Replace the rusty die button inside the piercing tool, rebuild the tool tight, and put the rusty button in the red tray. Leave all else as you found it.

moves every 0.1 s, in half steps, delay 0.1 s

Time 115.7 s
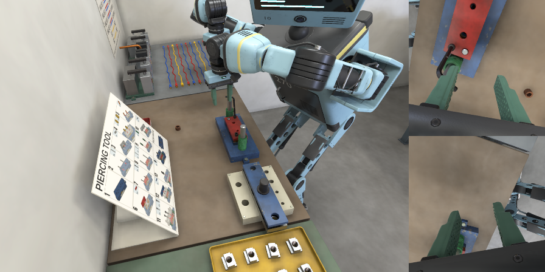C541 R507617508500600500576500565043e492584580 L510630448502600498407501463049e560569392

L557500491500470500500e531474474
L546500463500470500500e538480461
L524502444500472500500e538490456
L493502442499472498500
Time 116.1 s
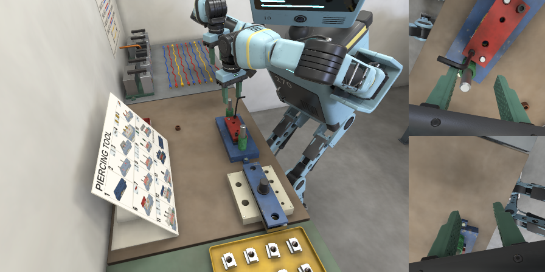C541 R507617508500600500576500565043e492584580 L520630445502600498417500444049e567565384

L466500455499470498500
L453500485500470500500
L455502518500472500500
L477502540500472500500
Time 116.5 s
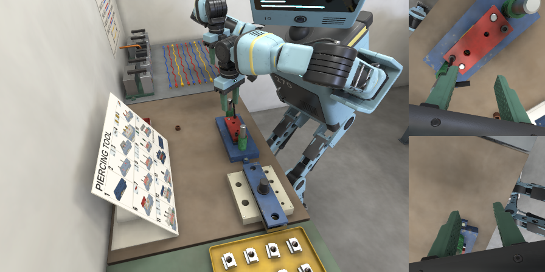C541 R507616508500600500576500565043e492584580 L513630438503600498432500427050e565566386

L509500550500472500500
L539500538500470500500
L559500516500470500500e519486485
L558500484500472500500e529496461
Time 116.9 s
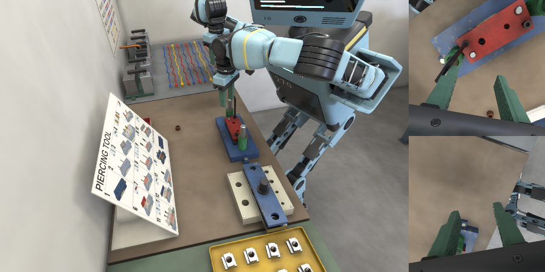C541 R507616508500600500576500565043e492584580 L517630446503600498450499414049e566563389

L542500456500472500500e534504449
L515502444500470500500e525522450
L483504445501470502500e509530463
L460502469500472500500e493516495
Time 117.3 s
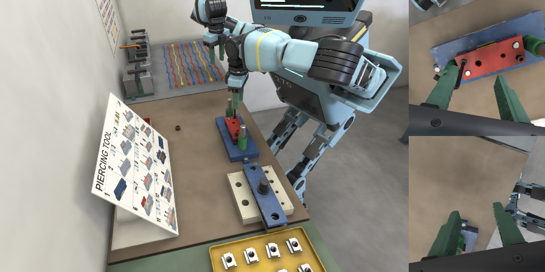C541 R507617508500600500576500565043e492584580 L523631438502600498469499405049e571567379

L452500504499472498500
L466502534499470498500
L491500550500470500500
L516500550501470502500
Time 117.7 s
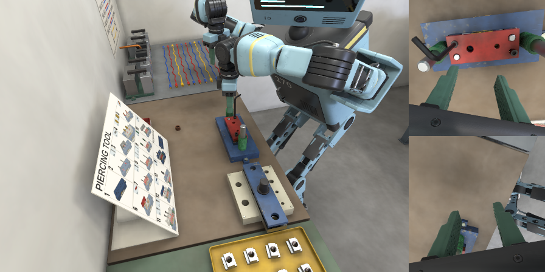C541 R507617508500600500576500565043e492584580 L515631440503600498491498400049e566566386

L535500535500472500500
L543500520500478500500
L541500507e510502485
L535500497500498500500e506514478
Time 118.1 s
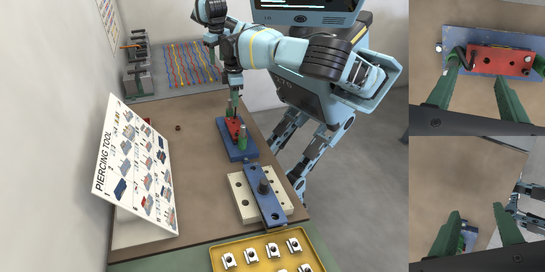C541 R507617508500600500576500565043e492584580 L523631447502600498509498400049e567563386

L527500487
L522500481
L515500478
L508500477
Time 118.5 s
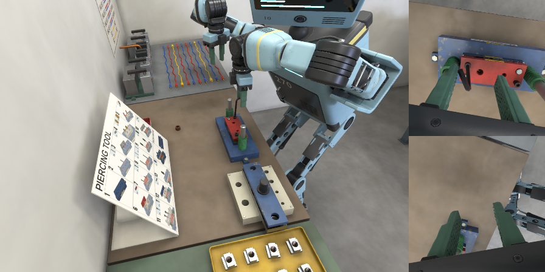C541 R507616508500600500576500565043e492584580 L528631444502600498509498400050e570565381

L503500480
L502500483
hold
L501500490
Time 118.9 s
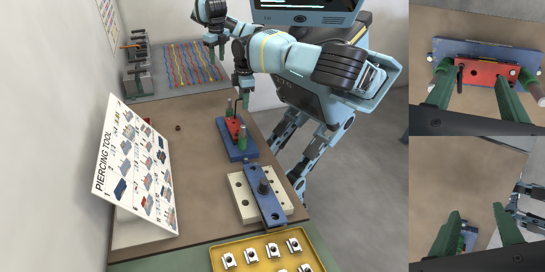C541 R507617508500600500576500565043e492584580 L529631442502600499509499400051e571565379

hold
hold
L498500488497516499500
L493500483497530499500
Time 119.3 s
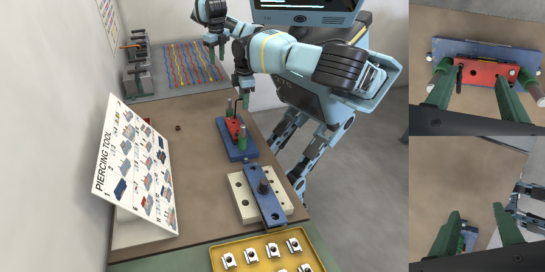C541 R507617508500600500576500565043e492584580 L529631441502600499508499400051e571566379

L494500485497524499500
hold
hold
L494502497498494501500
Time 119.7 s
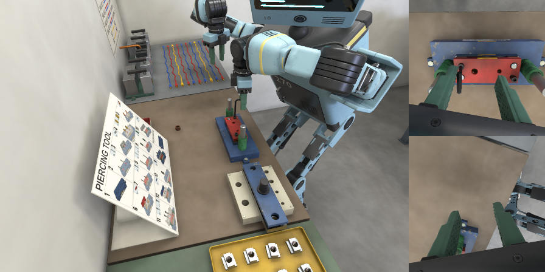C541 R507617508500600500576500565043e492584580 L528631441502600499495499400051e571567378

L485502506498488501485
L478504514498482501500
L475506521498480501472
L478506521498482501500
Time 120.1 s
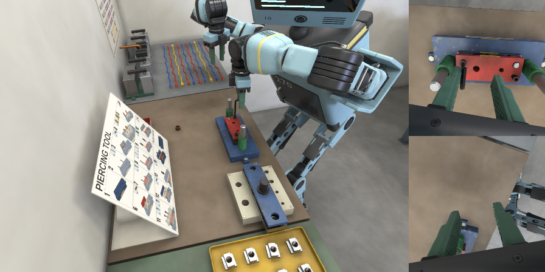C541 R507616508500600500576500565043e492584580 L524632444502600498507498400023e568566382

L482504521500486500487
L489504517500492500500
L495502512
hold
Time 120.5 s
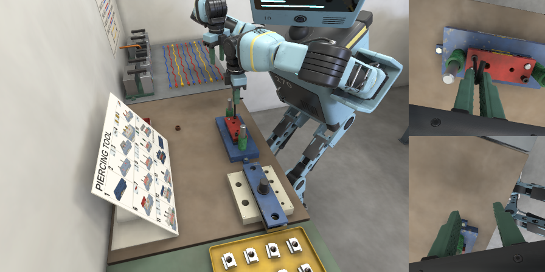C541 R507617508500600500576500565043e492584580 L522632447502600498513498401009e565566386

L499498503
L498500501500500500491
hold
hold
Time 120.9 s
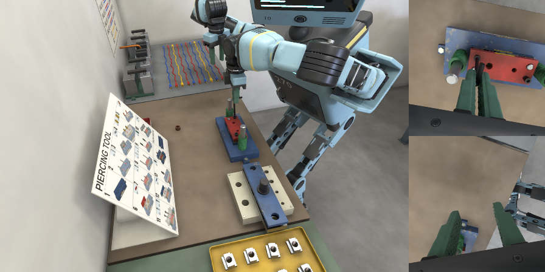C541 R507616508500600500576500565043e492584580 L522632448502600498513498401006e565566387

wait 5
L500502500
hold
hold
L503502501499500507500
L507502501500500512500
L505502502
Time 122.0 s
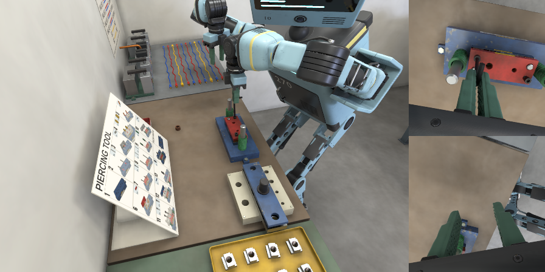C541 R507616508500600500576500565043e492584580 L523632448497600497513498401005e566565386

hold
L500492500500500500500
L500480500
L500458500
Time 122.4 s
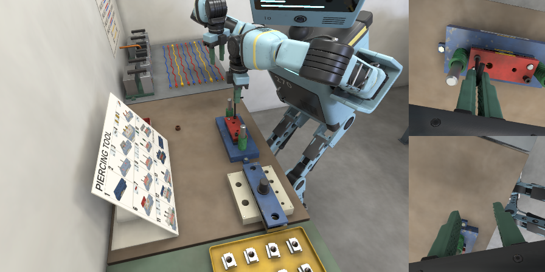C541 R507617508500600500576500565043e492584580 L523631448496600497513498401005e567564386

L501440497e506492499
L498434488500496500500e510494492
L495444471499490498500
L489472442500480500500
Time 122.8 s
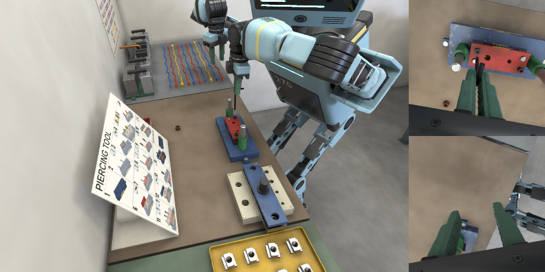C541 R507616508500600500576500565043e492584580 L522618445496600497517498401005e570562384

L483504416498472501500
L483522402498470501500
L484528408500472500500
L488538441500480500500
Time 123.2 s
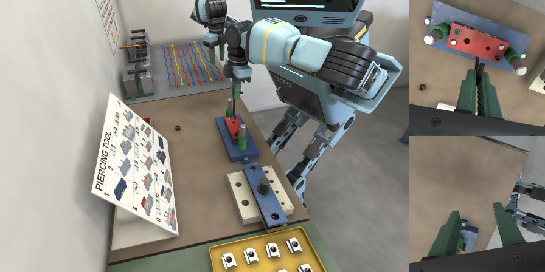C541 R507617508500600500576500565043e492584580 L519620429496600496535498406005e576565374

L493542472498490501500
L498528492498496501500
L499510498
hold
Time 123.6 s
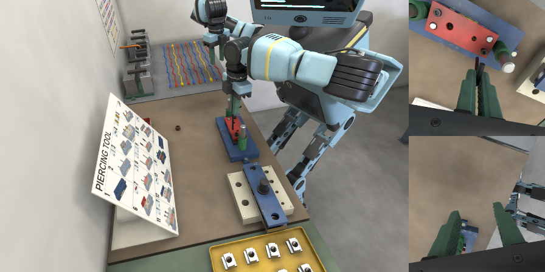C541 R507617508500600500576500565043e492584580 L518626423496600496542498409005e576568372

hold
hold
L509502495
L515506490502500499500
L517508486
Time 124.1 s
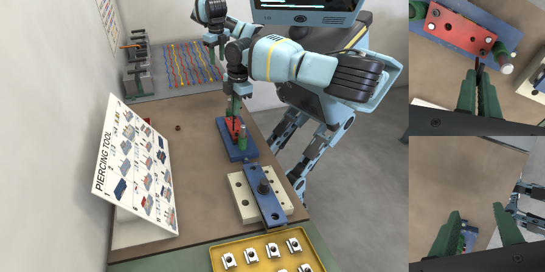C541 R507616508500600500576500565043e492584580 L520627422496600496542498409005e578568371

L517510489
L511510494
L504512500
L501510502
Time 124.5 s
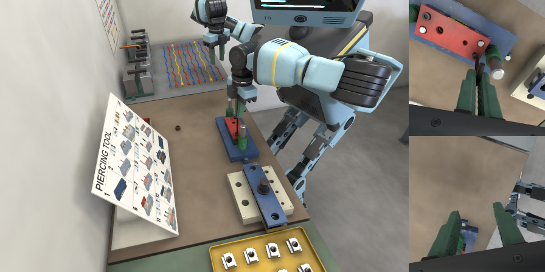C541 R507616508500600500576500565043e492584580 L522629420497600496542498409005e579570369

hold
hold
L499496503
L496488505
L485482510
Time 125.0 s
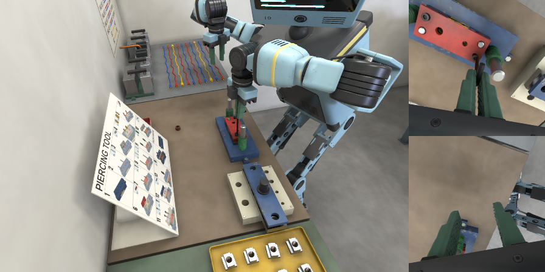C541 R507617508500600500576500565043e492584580 L522629421497600496542498409005e579569369

L477482517
L484490513
hold
hold
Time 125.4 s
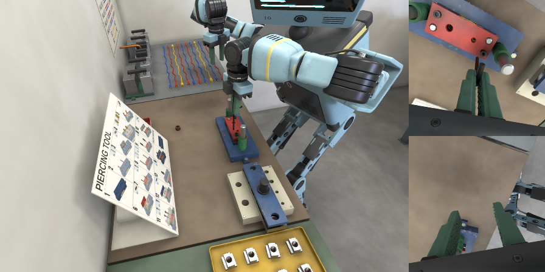C541 R507617508500600500576500565043e492584580 L519626423497600496541498409005e576568372

hold
hold
hold
L504504495500502500500
L510508492502504499500e511500491
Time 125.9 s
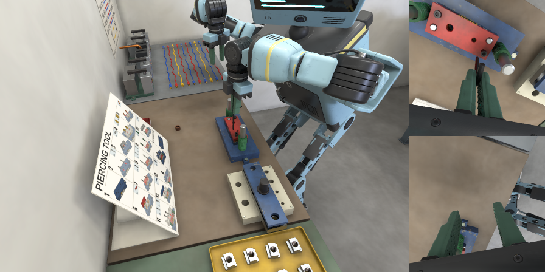C541 R507616508500600500576500565043e492584580 L519626423497600496541498409005e577569371

L512510489502504499500
L511508491500504500500
L506508494
L504506498
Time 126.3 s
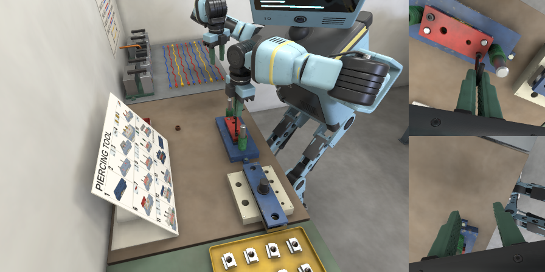C541 R507616508500600500576500565043e492584580 L521628421497600497539499408005e579569369

hold
L500502500
hold
hold
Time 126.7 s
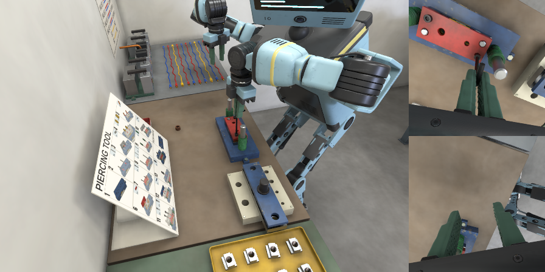C541 R507616508500600500576500565043e492584580 L522629421497600497539499408005e579569369

hold
L500502500
L500504500
L500504500
L500506500
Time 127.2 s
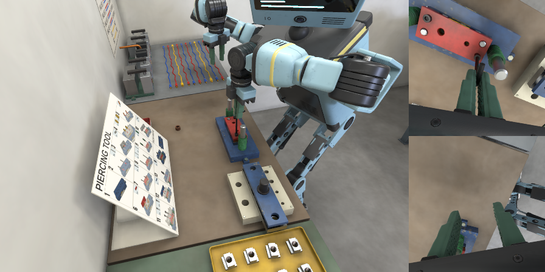C541 R507616508500600500576500565043e492584580 L522630421497600497539498408005e579570369

L500508500
hold
L500502500
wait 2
L500500500500500500540
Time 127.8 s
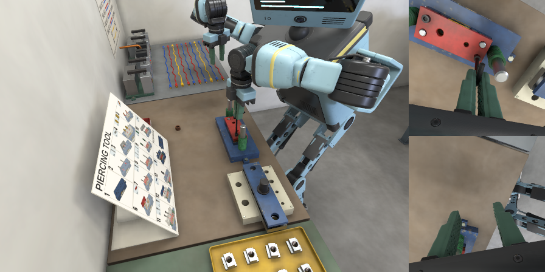C541 R507616508500600500576500565043e492584580 L522631421497600497539498408005e579570369

L500500500500500500540
L500500500500500500540
L500500500500502500529
hold
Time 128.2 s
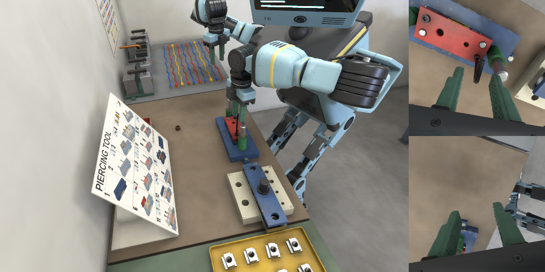C541 R507616508500600500576500565043e492584580 L522631421497600497538498408045e579570369

hold
hold
hold
L504496495501508497500
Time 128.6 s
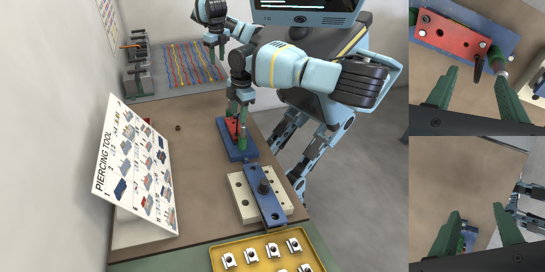C541 R507616508500600500576500565043e492584580 L522631421497600497538498407050e579570369

L512488489502522492500
L520488475502532492500
L527494462500538496500
L514500451499538498500
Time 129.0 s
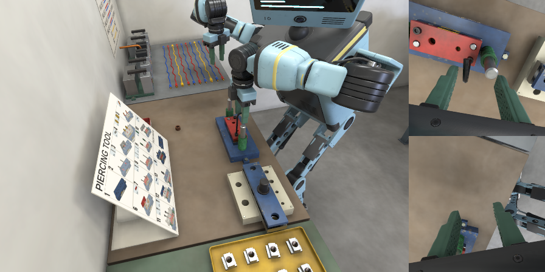C541 R507617508500600500576500565043e492584580 L526629416501600498517498401050e582572365

L488500445500536500500
L460502456500536500500
L439502481500538500500e467508518
L439502513498538501500
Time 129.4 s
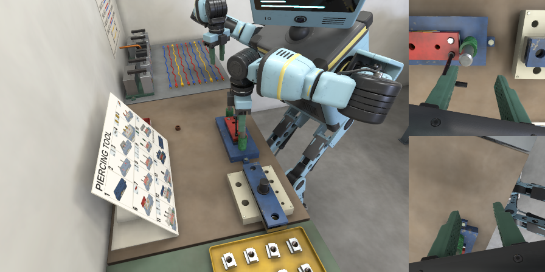C541 R507616508500600500576500565043e492584580 L519629408502600499489499401050e581576364

L454500541498538501500
L483500555500538500500
L514500554500536500500
L536500533501536502500
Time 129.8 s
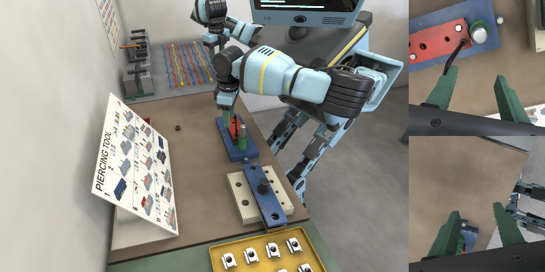C541 R507617508500600500576500565043e492584580 L515629418502600498459499409050e573576370

L548500503501538502500
L535500472500536500500
L511502453500536500500
L479502454500538500500
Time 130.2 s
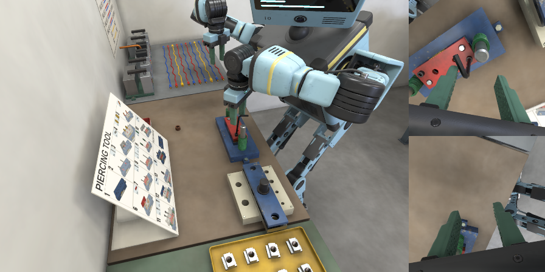C541 R507616508500600500576500565043e492584580 L521629413501600498438500422050e579578365

L451502472500536500500
L438502500500536500500e461506528
L445502533500538500500e451502540
L468500554498538501500e458498539
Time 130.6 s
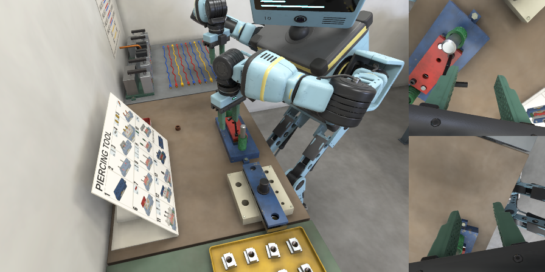C541 R507616508500600500576500565043e492584580 L510630413502600499418501442050e572580369

L501500564498538501500e473500526
L530500550500536500500e493496508
L548502526500536500500
L547500495501536502500
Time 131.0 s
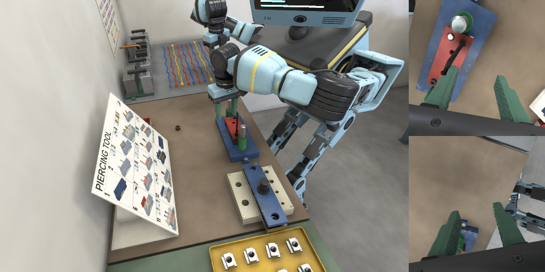C541 R507617508500600500576500565043e492584580 L514630423502600498406501467050e570580372

L533500468502538499500
L504500457502538499500
L473502460500536500500
L454502482500536500500
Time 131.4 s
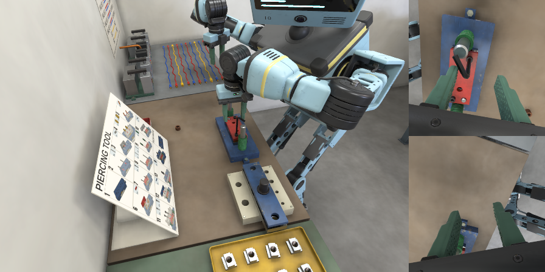C541 R507616508500600500576500565043e492584580 L516630415501600499400501495050e574583367

L447502516500536500500
L459500546498538501500
L486500562498538501500
L518500561500538500500
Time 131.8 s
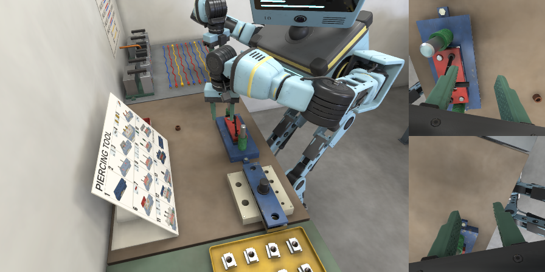C541 R507617508500600500576500565043e492584580 L508630423502600498403502523050e565584374

L546500543501536502500e505492497
L556502515501536502500
L552502483500536500500
L529502461502536499500
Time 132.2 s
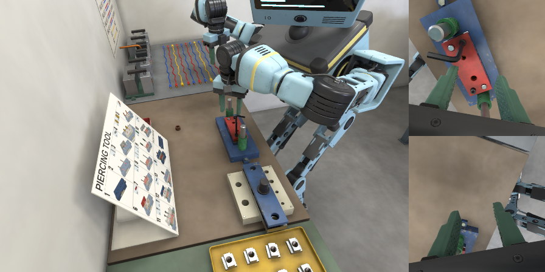C541 R507616508500600500576500565043e492584580 L518630427501600498413502549050e569584371

L497500454502538499500
L470500466499538498500
L452502492498536501500
L458502523500536500500
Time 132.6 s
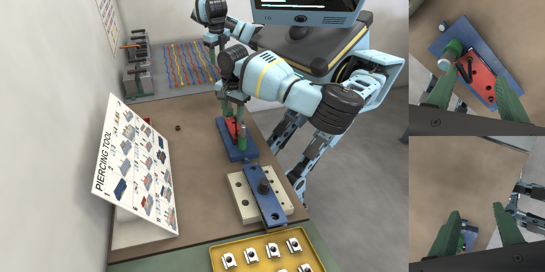C541 R507616508500600500576500565043e492584580 L514630421502600499430502571050e569587370

L477500549500538500500
L505500559500538500500
L536500553500536500500
L557500528501536502500e512494489
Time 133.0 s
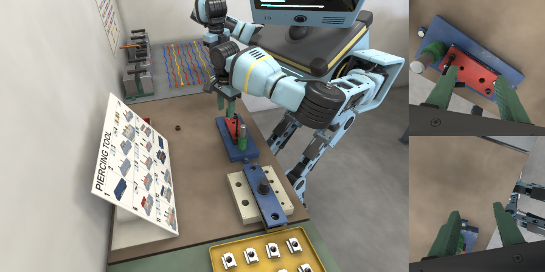C541 R507617508500600500576500565043e492584580 L514631431502600498452502588050e564587375

L563500495501536502500
L549500468500538500500
L523502451499538498500
L498502451499536498500
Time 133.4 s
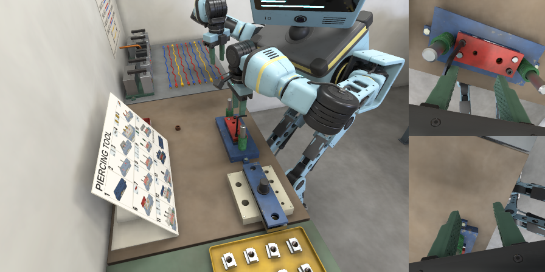C541 R507616508500600500576500565043e492584580 L524631427501600498479502598050e570588368

L479502466500536500500
L470502482500528500500
L465500494500514500500
L467500507
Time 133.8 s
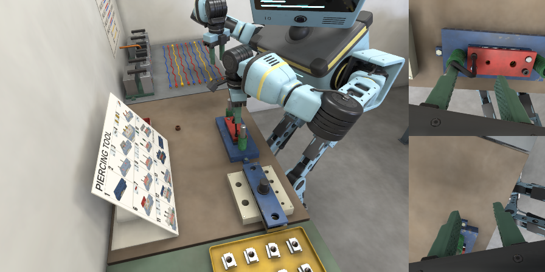C541 R507616508500600500576500565043e492584580 L518631422502600499499501600050e570590368

L472500515
L479500521
L486500524
L490500524
